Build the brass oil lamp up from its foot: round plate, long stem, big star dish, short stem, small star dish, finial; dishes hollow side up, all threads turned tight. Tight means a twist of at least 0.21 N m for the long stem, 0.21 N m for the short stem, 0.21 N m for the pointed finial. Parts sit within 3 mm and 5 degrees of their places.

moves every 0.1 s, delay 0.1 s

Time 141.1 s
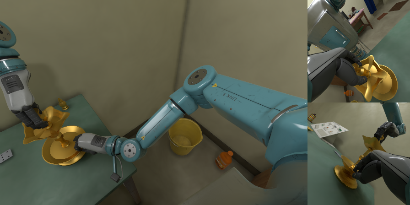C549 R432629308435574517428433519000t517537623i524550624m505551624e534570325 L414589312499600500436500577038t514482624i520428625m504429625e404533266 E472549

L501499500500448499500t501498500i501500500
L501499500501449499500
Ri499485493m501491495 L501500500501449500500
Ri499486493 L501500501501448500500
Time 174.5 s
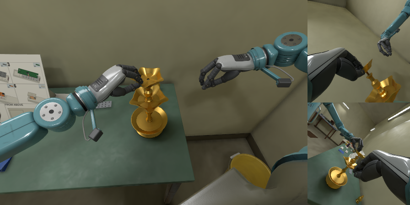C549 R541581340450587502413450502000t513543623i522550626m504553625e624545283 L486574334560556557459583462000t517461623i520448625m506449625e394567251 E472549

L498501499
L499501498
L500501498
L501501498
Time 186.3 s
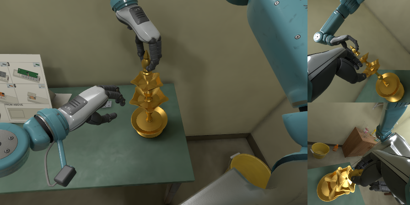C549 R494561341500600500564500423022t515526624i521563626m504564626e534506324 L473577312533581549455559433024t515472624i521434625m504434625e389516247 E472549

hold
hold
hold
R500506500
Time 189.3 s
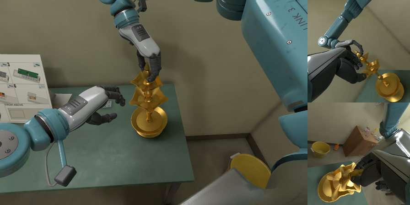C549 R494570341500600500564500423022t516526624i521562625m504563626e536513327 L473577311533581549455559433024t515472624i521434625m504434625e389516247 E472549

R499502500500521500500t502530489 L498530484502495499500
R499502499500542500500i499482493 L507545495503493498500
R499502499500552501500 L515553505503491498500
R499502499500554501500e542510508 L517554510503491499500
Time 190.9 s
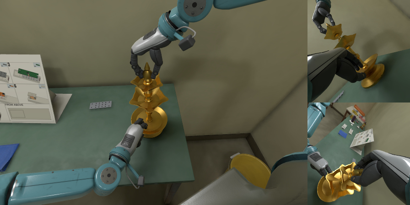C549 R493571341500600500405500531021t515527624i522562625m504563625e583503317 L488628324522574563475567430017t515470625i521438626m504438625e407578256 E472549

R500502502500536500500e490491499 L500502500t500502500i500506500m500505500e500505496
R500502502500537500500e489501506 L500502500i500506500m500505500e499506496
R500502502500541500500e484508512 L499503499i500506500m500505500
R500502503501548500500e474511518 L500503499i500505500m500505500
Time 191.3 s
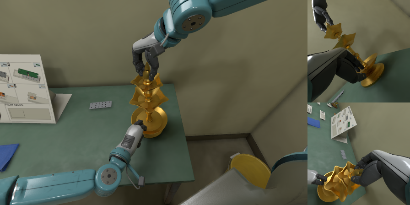C549 R493571341500600499433500575021t515527624i522562625m504563625e579498316 L487628324521574563476567430012t515472624i521445626m504444625e408580254 E472549

R501502503501552500500e460505516 L500503499t500498500i500503499m500503500
R501501503500554500500 L500502500t501489498i499507498m500502499
R501501502500555499500 Lt502479494i499513494m500504497
R501501502500554499500 Lt503472489i498519490m500508495
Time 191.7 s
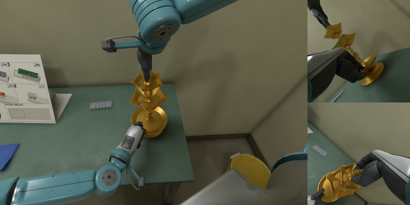C549 R493571342499600499503501600021t515526624i522562625m504563625e565499321 L487629324522574564476567430002t516466624i521450626m504448625e408581254 E472549

R502501501501554499500t504530489e451496498 Lt502476490i498519490
R502501501501554499500 Lt502476490i497521490m500508496
R502501501500554499500e460501496 Li498520490
R502501500500553500500t503528491 Lm501509496
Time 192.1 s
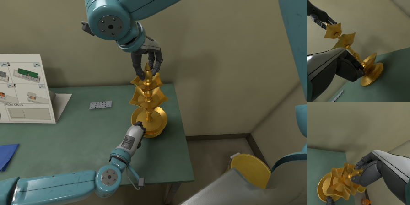C549 R493571342500600500573500568021t515526624i522562625m504563625e545498321 L488629324522574564476567430000t515463623i520450625m503449624e408581254 E472549

R502502500501553500500t502514496i499492497m500495498e472510500 Lt503476489
R502502500500553500500t500499500i500501500m500500501e478510500
R501502500500540500500m500501500e483504497
R500501500500518500500t500499500i500502500m500502500
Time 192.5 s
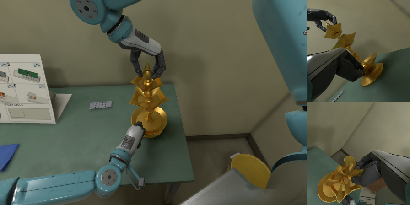C549 R494571342500600500600500498024t515524624i522563625m504564626e533501320 L487629324522574564476567430000t516463623i521451625m504449624e408581254 E472549

R499500500500491500500t500499500i500502500m500502499
R499500500500466500500t500498500i500503500m500503500
R499500500500451500500t500494500i500509500m500507500
R499499501500446500500t500496500i499508500e523485496
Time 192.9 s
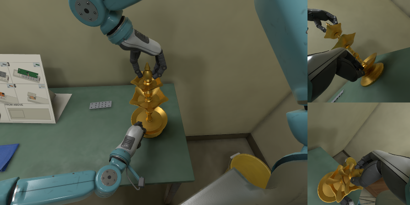C549 R494571342500600500598500522029t515523624i522566625m504567625e532499319 L487629324522574564476567430000t516463623i521451625m504449624e408581254 E472549

R499499501500446500500t500499500i499505500
R499499500500447500500
R499500499500447500500e540495501
R498500499500447500500
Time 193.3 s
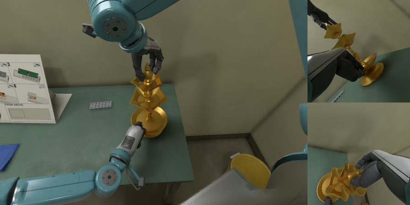C549 R493571342500600500553500585037t515520624i521573625m504573626e545494319 L487629324522574564476567430000t516463623i521451625m504449624e408581254 E472549

R499500499499447500500e553517509
R499500499499447500500
R500500500500447500500
R500500499500447500500
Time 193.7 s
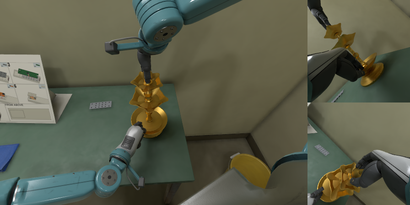C549 R493571342500600499477501597037t515520624i521573625m504573626e566500321 L487629324522574564476567430000t516463623i521450625m504449624e408581254 E472549

R501500499500450500500e540525497
R501500500500454500500
R500500500500456500500
R500500500500457500500e513528505
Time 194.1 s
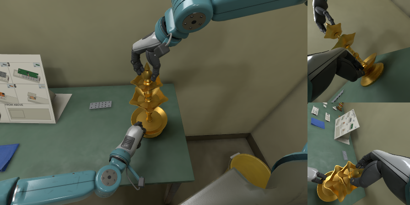C549 R493571341500600500418500558037t515520624i521573625m504573626e584510320 L487629324522574564476567430000t516463623i521450625m504449625e408581254 E472549

R500500500500457500500e506535510
R501501500500455500500e496538514
R501501500500451500500
R501500499500449500500
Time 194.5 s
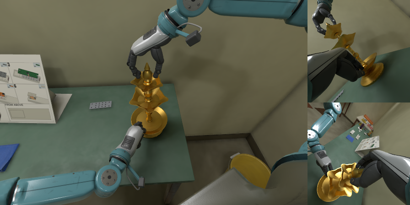C549 R493571341500600500400500497037t515520624i521573625m504573626e586523324 L487629324522574564476567430000t516463623i521450625m504449624e408581254 E472549

R500499499500447500500
R500500500500446499500
R501500500500446500500
R501500500500446500500e452501510
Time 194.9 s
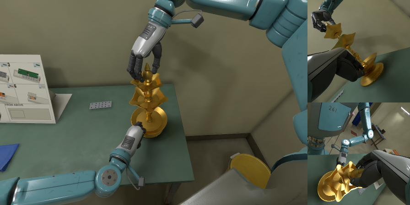C549 R494571341500600500431500428037t515520624i521573625m504573626e573529330 L487629324522574564476567430000t516463623i521450625m504449624e408581254 E472549

R501500500501446499500e450493506
R500500501501446499500
R500500501501446499500e453492499
R500500501501446499500t500506500i500495500m500494500e459477493
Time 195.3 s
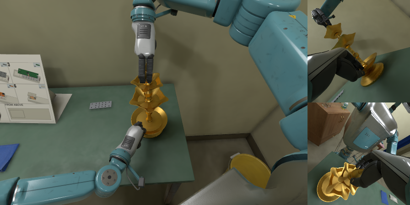C549 R494571341499600499503499400037t515520624i521573625m504573626e553529334 L487629324522574564476567430000t516463623i521450625m504449624e408581254 E472549

R500499502502446499500e462462487 Le499501500
R500498502502446499500t500506500i500495500m500494500e467460484
R501498502501446499500t500501500i500495500m500494500e476468485
R501499501500458499500t500499500i500495500m500494500
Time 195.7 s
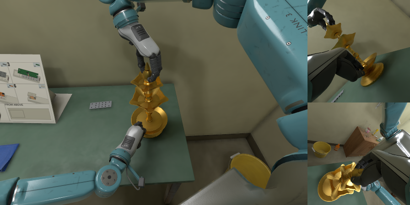C549 R494570341500600500573500432027t515525625i521567625m504566626e537517329 L487629324522574564476567430000t516463623i521450625m504449625e408581254 E472549

R500500501500479500500i500495500m500497500e495492496
Ri500495500m500500499
Rt500513497i500494498m500496498
Rt501524493i499488495m501491496
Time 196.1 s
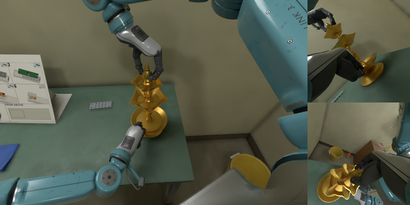C549 R494570342500600500589500455025t516523625i521563626m504564626e534512327 L487629324522574564476567430000t516463623i521450625m504449625e408581254 E472549

R500501500500512500500t502528491i499485494m501489496
R500500500500533500500t501521494i499488496m501491497
R500500499500548500500t502521494e513505504
R500501499500553500500
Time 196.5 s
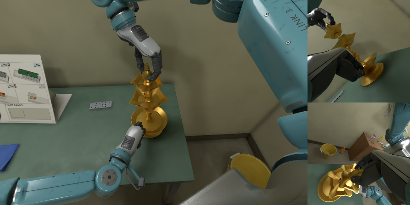C549 R494570342500600500571500430022t515526624i521563625m504564626e535513327 L487629324522574564476567430000t516463623i521450625m504449625e408581254 E472549

R500501499500553500500t503524492i499486495m500490496
R499501499500553500500t503522493i499487495e538508507
R499501499500554500500t503525492i499485495m500489496e547511506
R499501499500554500500t503528491i499483494e552512503
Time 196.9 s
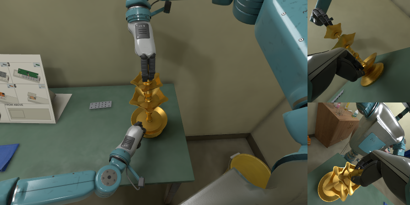C549 R494570341500600500501500400022t516526624i521563625m504563625e546515330 L487629324522574564476567430000t516463623i521450625m504449625e408581254 E472549

R499501500500553500500t503529489i499482493m501488495e553513499
R499501500500553500500
R499501501500554500500
R499501501501554500500e543488483 Lt502476490m501509495
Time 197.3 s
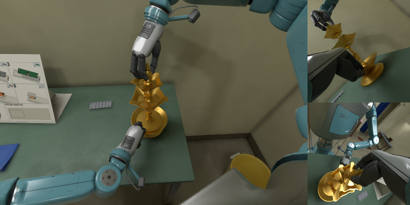C549 R494570341501600500429500429021t516527624i522563625m504563625e568519330 L487629324522574564476567430000t516463623i521450625m504449625e407581254 E472549

R499501501501552500500
R499501501500549501500
R499500501500546501500e515475482
R499500501500541500500
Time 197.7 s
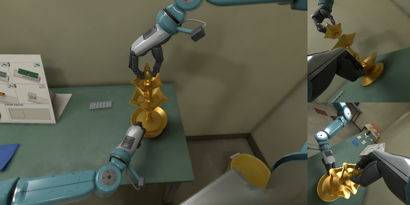C549 R493570341500600500400500496021t516527624i522562625m504563625e583514323 L487629324522574564476567430000t515463623i521450625m504449624e408581254 E472549

R499500501500538500500
R500500502500537500500e494477490
R500500502500537500500e493491498
R500500502500538500500e491502506
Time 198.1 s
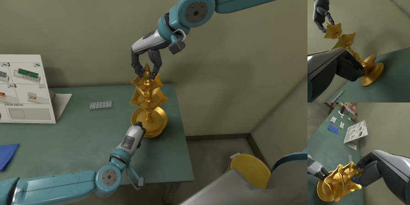C549 R493571341500600500413500549021t516527624i522562625m504563625e583502317 L487629324522574564476567430000t515463623i521451625m504449624e408581254 E472549

R500500502500542500500e484507512
R500500502500548500500e473506515
R500500502500552501500
R500500502500554501500
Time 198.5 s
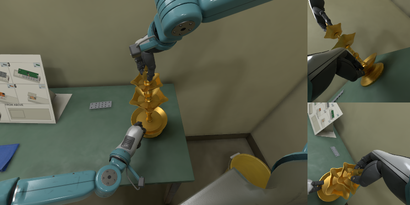C549 R493571341500600499460501592021t516527624i522562625m504563625e576504321 L487629324522574564476567430000t515463623i521451625m504449624e408581254 E472549

R501500502501554500500t504529489
R501500502501554500500e448488499
R501500502500554500500
R501500501500554500500e455497496
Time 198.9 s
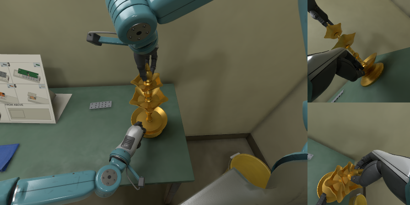C549 R493571342500600500537500593021t516526624i522562625m504563625e555499322 L487629324522574564476567430000t515463623i521451625m504449624e408581254 E472549

R502500501500554500500e460499495
R502500501500554500500
R501500501500552500500t502517496i499490497m500494498
R501500500500548500500t500502500i500499500m500499500e480510501
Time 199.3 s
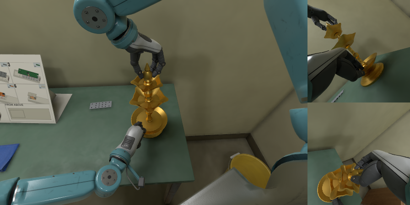C549 R494571342500600500592500538021t516526624i522562625m504563625e538499321 L487629324522574564476567430000t515463623i521451625m504449624e408581254 E472549

R501500500500542500500t500499500i500501500m500501500e482502496
R501500500500526500500t500499500i500502500m500502500
R500500501500506500500t501499500i500502500m500502500e496497496
R500501501500480500500t501498500i500503500m500502500
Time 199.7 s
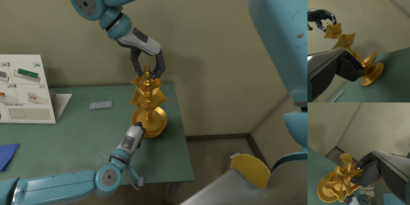C549 R494571342500600500600500490026t515524625i522564625m504565626e531501320 L487629324522574564476567430000t515463623i521451625m504449624e408581254 E472549

R499500501500458500500t500494499i500507500m500508499
R499499500500448500500t500496499i499507500
R499499500500446500500t499498500m500505500e526485496
R499500500500447500500t500501500
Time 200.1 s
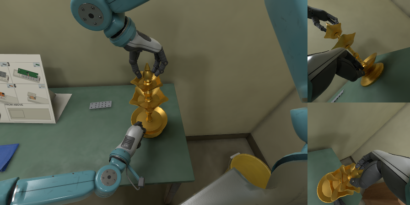C549 R494570342500600500588500548037t516519624i522571625m504572625e536497319 L487629324522574564476567430000t515463623i521451625m504449624e407581254 E472549

R499500500500447500500
R499500500500447500500t500501500e543498502
R498500499500447500500
R499501499499447500500e555520509
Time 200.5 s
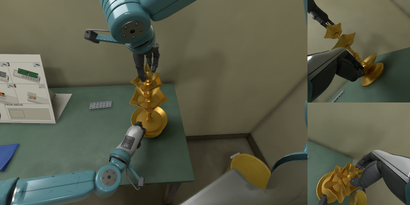C549 R493570342500600500527500596037t516520624i521572625m504573625e551494319 L487629324522574564476567430000t515463623i521451625m504449624e407581254 E472549

R499501499499447500500
R500501500500447500500
R500500499500448500500e548525498
R501500499500451500500
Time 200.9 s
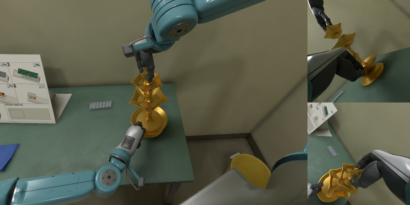C549 R493571341500600500451500587037t516520624i521572625m504573625e574503321 L487629324522574564476567430000t515463623i521451625m504449624e407581254 E472549

R501500500500455500500
R500501500499457500500
R500500500499457500500e511531507 Lt501476489m501510494
R500500500500457500500e503538512
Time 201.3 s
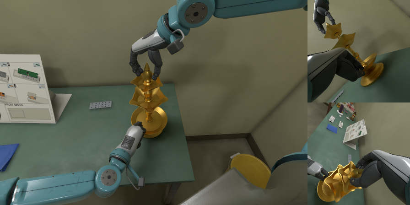C549 R493570341500600500408500539037t516520624i521572625m504573625e586513321 L487629324522574564476567430000t515463623i521451625m503449624e407581254 E472549

R502501500500454500500e493538515
R501501500500450500500
R500501500500447500500
R500500499500446500500
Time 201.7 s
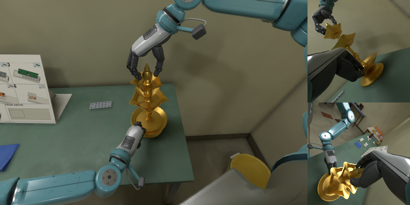C549 R493571341500600499404500471037t516520624i521572625m504573625e583527326 L487629324522574564476567430000t514464623i521451625m502449624e408581254 E472549

R501500499500446500500e458504514
R501500500501446500500
R500501501501446500500e451496508
R500501501501446499500
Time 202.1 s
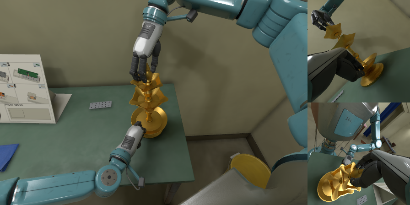C549 R494570341499600500454499411037t516520624i521572625m504573625e567530332 L488629324522574564476567430000t514464623i521451625m502449624e408581254 E472549

R500499501501446499500e451495501
R500500501501446499500t500501500i500498500m500497500e456489497 Lt503476489m503511493
R500500501501447499500t500504500i500495500m500495500e461470491
R500500502502447499500m500494500e466459485
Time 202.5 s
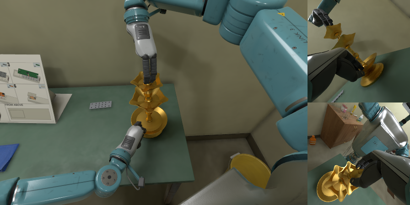C549 R494571341499600499530499405035t516521624i521571625m504571626e547528333 L488629324522574564476567430000t514464623i521451625m502449624e408581254 E472549

R501498502502446499500t499504500i500495500m500494500e472460483
R501499501501448499500t499503500i500495500m500494500e482474487
R500500501500466499500t499500500i500495500m500494500
Rt500499500i500495500m500499500
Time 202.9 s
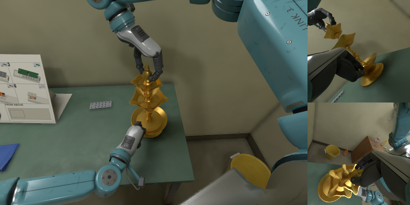C549 R494570342500600500587500451026t516524624i521565625m504564626e535513327 L488629324522574564476567430000t515464623i521451625m502449624e408581254 E472549

R500500501500498500500t500504499i499498499m501498499
Rt501516496i499492497m501495497
Rt502527492i499486494m501491496
R500500500500503500500t503530490i499483493m500489495
R500500500500520501500i499483494e502500501
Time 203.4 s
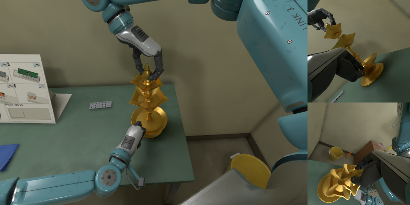C549 R494570342500600500589500455022t515526624i521563625m504563625e534513327 L488629324522574564476567430000t515464623i521451625m502449624e408581254 E472549

R500500499500540501500t502526491i499484495m500489496
R500500499500551500500t502520494i500488496m501492497e515505505
R500500499500553500500
R499500499500553500500t502521494i499487496m501491497
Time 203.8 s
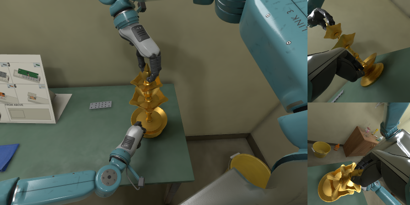C549 R494571341500600500558500418022t515526624i521563625m503563625e537514328 L487629324522574564476567430000t515464623i521451625m502449624e408581254 E472549

R499501499500554500500t502524492i499485495m501490496e540506506
R499501499500554500500t502527491i499483494m500489496e548513506
R499501500501553500500t503528490i499482493m500488495
R499501500501553501500i498483493e553509497
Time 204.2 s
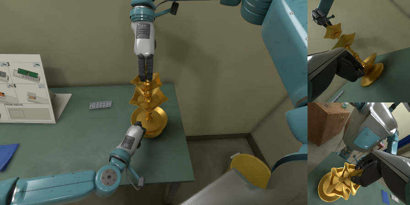C549 R494570341501600500483500402021t516526624i522562625m504564625e554517331 L487629324522574564476567430000t515464623i521451625m502449624e407581254 E472549

R499501500501554501500
R499501501500554501500
R499501501500553500500e539489483
R499500502500551500500
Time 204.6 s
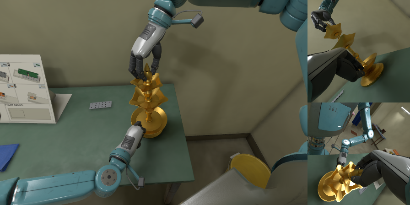C549 R493571341500600500418500443021t516527624i521562625m503563625e575519328 L487629324522574564476567430000t515464623i521451625m502449624e407581254 E472549

R499500502501548500500
R499500502501544501500e512473482
R500500502501539501500
R500500502501537500500e496471486
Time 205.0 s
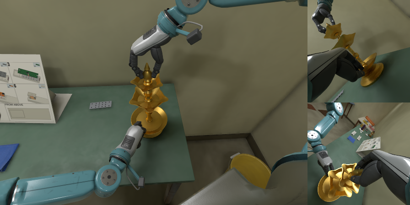C549 R493570341500600499401500510021t517526624i521562625m503563625e584510320 L487629324522574564476567430000t515464623i521451625m502449624e407581254 E472549

R500500502500537499500e493482494
R500500502500537499500t500528490e491495502
R500500502501539500500e489504508
R501500502501544500500e480504511
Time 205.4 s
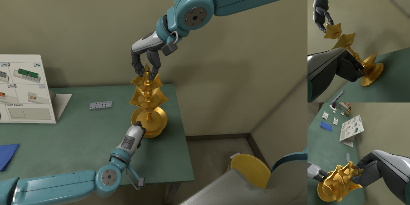C549 R493571341500600499420501560021t517526624i521562625m503563625e582503318 L487629324522574564476567430000t515464623i521451625m502449624e408581254 E472549

R501500502500550500500
R501500502500553500500
R501500502501554500500
R501500502501554500500e447484498
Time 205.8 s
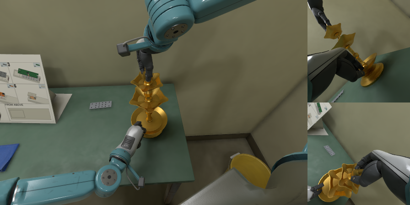C549 R493571342500600499477501597021t516526624i521562625m503563625e569500321 L488629324522574564476567430000t515464623i521451625m502449624e408581254 E472549

R502500502500554500500
R502500502500554500500
R502500501500554500500e458502498
R502500500500554499500e461501495
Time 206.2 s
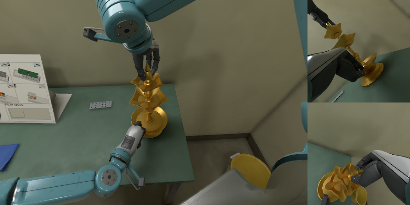C549 R493571342499600500553501585021t516526624i521562625m503563625e548496321 L488629324522574564476567430000t515464623i521451625m502449624e408581254 E472549

R502500500500553499500t501524492i499486495m501491496
R502500500501553500500t500510498i500494499m501496499
R502500500501552500500t500499500i500501500m500501500e481511501 Lt502475489m503512493
R501500500500535500500t500499500
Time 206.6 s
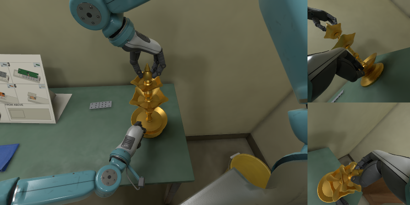C549 R494571342500600500598500521022t515526624i521563625m503563625e534500320 L488629324522574564476567430000t515464623i521451625m502449624e408581254 E472549

R500500500t501499500i500502500m500502500
R500500500500485500500t501499500i500502500m500502500
R499500500500461500500t500497500i500505500m500505500e510487495
R499500500500449500500t500495500i500507500m500507500
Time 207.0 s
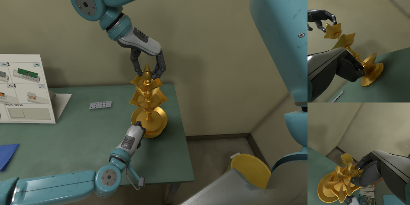C549 R494571342500600500600500499027t516523624i521565625m503566626e532500320 L487629324522574564476567430000t515464623i521451625m502449624e407581254 E472549

R499500500500447500500t499497500i500506500
R498500501500447500500t500499500i500504500m501503500e531488498
R498500500500447500500t500501500
R499500499500447500500
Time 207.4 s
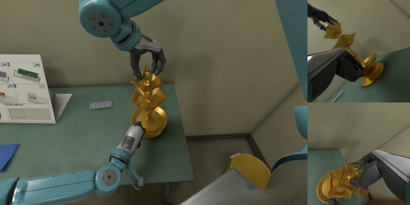C549 R493571342500600500573500569037t515519624i521572625m504572626e541495318 L487629324522574564476567430000t515464623i521451625m502449624e408581254 E472549

R499500499499447500500
R499500499499447500500e554517508
R499500499500447500500
R500500500500447500500
